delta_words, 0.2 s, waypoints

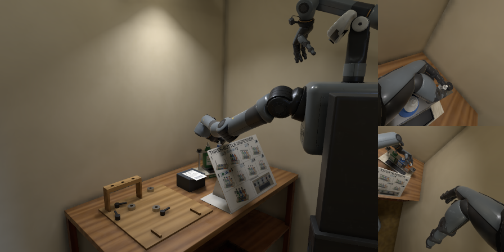R 540 -38 1252, 36 92 -18, -11 23 97, 96, tips 17 -13 122, 29 106 123, 6 107 125, -18 107 121. L 251 464 1579, 91 40 -11, 2 -30 -95, 0, tips 17 -35 123, 24 -58 125, 6 -45 64, -14 -43 56. Base. Camera 653, 0 23 97, 100 1 0

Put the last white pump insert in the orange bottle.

R right 1 near 1 cw 1t500500500i500500500m500500500r500500500 L right 1 down 4 tipaway 0 open 1t503490497i499511496m500500500r500500500 B500500500
